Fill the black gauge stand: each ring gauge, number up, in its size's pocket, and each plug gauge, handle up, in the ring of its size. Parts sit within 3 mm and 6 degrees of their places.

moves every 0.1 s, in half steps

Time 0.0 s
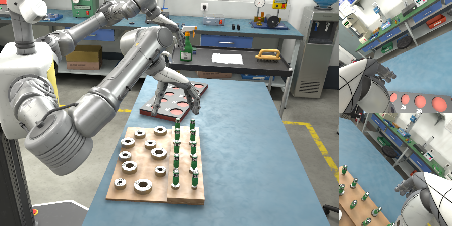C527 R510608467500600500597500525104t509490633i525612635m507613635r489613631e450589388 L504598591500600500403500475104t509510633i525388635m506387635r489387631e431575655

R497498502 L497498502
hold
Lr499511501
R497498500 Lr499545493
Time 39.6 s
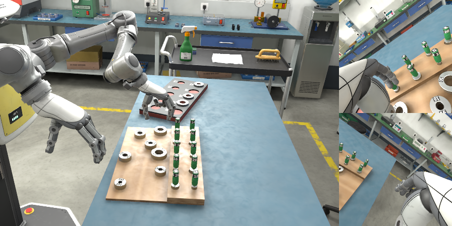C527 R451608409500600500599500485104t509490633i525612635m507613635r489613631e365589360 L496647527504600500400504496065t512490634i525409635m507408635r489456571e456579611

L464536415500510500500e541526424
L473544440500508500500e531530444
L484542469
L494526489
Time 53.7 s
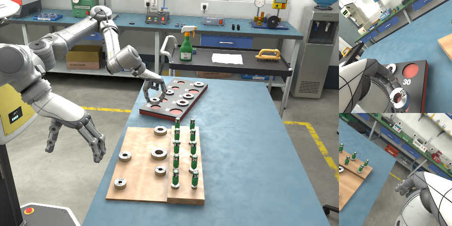C527 R451608410500600500599500485104t509490633i525612635m507613635r489613631e365589360 L491655585503600501405503468037t514477634i526423636m507424635r489453561e420581650

L506498528t500489498
L500496510t500489498
Lt500489498
Lt500489498
L499498498t500489498
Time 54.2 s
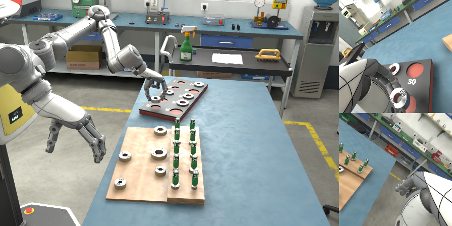C527 R451608409500600500599500485104t509490633i525612635m507613635r489613631e365589360 L492654587504600501405504468037t514477634i526423636m507424635r489453561e417581651

Lt500489498
L497504500t500489498
L497514500498500501500t500489498
L497522500t499489498
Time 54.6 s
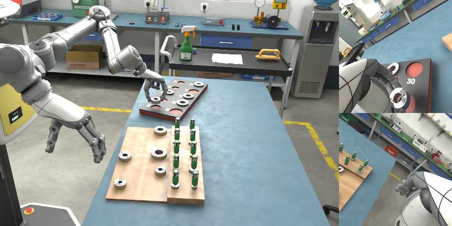C527 R451608409500600500599500485104t509490633i525612635m507613635r489613631e365589360 L491656587503600501405503468037t514477634i526423636m507424635r489453561e418582651

L500524500497500500500t499489498
L498520501t499489498
L498516501t499489498
L498512501t499489498
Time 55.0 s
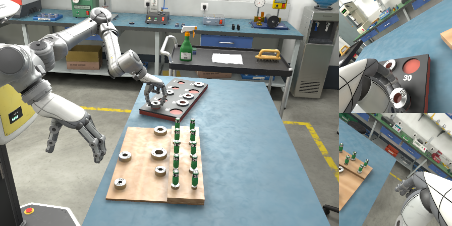C527 R451608410500600500599500485104t509490633i525612635m507613635r489613631e365589360 L492661587503600500405503468037t514477634i526423636m507424635r489453561e419584651

L498508501t499489498
L497504500t499489498
Lt499489498
Lt499489498
Lt499489498
Lt499489498
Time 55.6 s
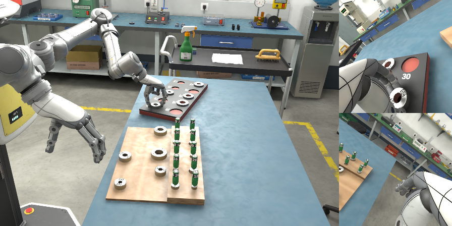C527 R451608409500600500599500485104t509490633i525612635m507613635r489613631e365589360 L492662587503600500405503468037t514477634i526423636m507424635r489453561e419585651

Lt500494499i499503499m500503499
L498498501t500499500i500500501m500501500
Lt500501500i500499500m500499500
hold
L498490501500500500500t500501500i500499500m500499500
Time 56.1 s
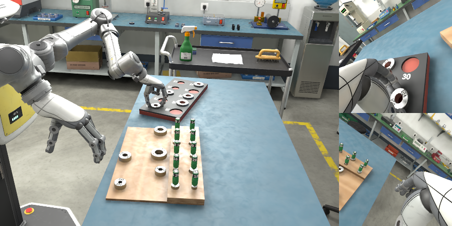C527 R451608409500600500599500485104t509490633i525612635m507613635r489613631e365589360 L492662587503600500405503468040t514479634i526422636m507422636r489453561e419585651

L498476501t500501500i500499500m500499500
L503466510500498500500t499505500i500495500m500495500
L510464530500496500500t499508500i500492500m500491500r500502505e481480504
L520470557500494500500t498510500i500490500m500489500r500503507e470480510
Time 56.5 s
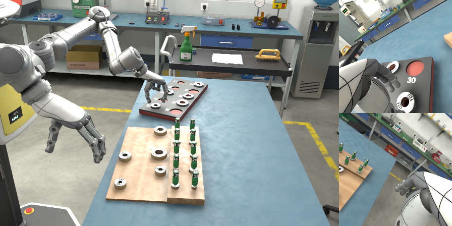C527 R451608409500600500599500485104t509490633i525612635m507613635r489613631e365589360 L493657589503600500406503467050t513483634i526417636m507417636r489454562e417582652

L528478581502490499500i500492500m500491500r500503507
L534486595502488499500r500501505
L534492599502488499500t500501500r500500504
L535496596502488499500
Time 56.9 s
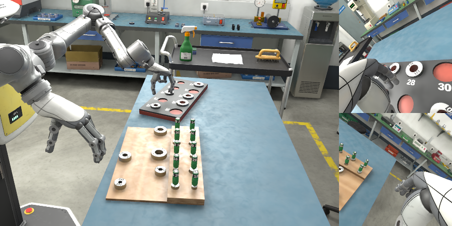C527 R451608410500600500599500485104t509490633i525612635m507613635r489613631e365589360 L500654608503600501408503460065t512490634i526409636m507409636r489456570e409580655

L532498593502488499500
L528498581502490499500
L521498562502492499500
L512498536
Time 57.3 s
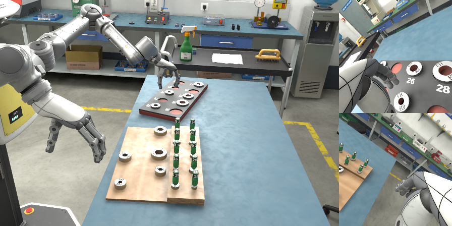C527 R451608410500600500599500485104t509490633i525612635m507613635r489613631e365589360 L506654624503600501411503454065t512490634i526409636m507408636r489456571e407581656

L504498515
hold
hold
hold
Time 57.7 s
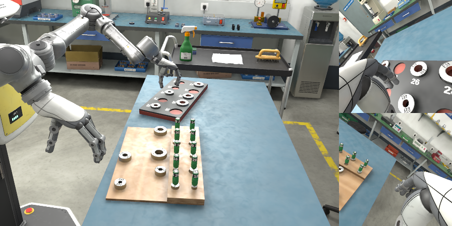C527 R451608410500600500599500485104t509490633i525612635m507613635r489613631e365589360 L507654626503600502412504453065t512490634i526409636m507408636r489456571e406581656

hold
L499498498
L498498497
hold
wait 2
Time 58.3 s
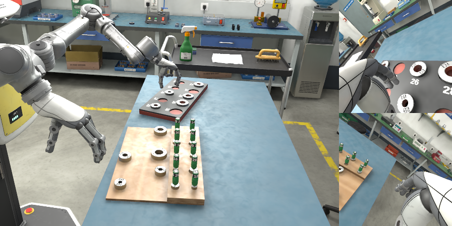C527 R451608410500600500599500485104t509490633i525612635m507613635r489613631e365589360 L507654626503600502412504453065t512490634i526409636m507408636r489456571e406581656

L499512498t501497500i499502500m500504500
L499524498t501493500i499506500m500507500
L498532497t502491500i500509500m500510500
L497532500t502490500i500510500m500511500
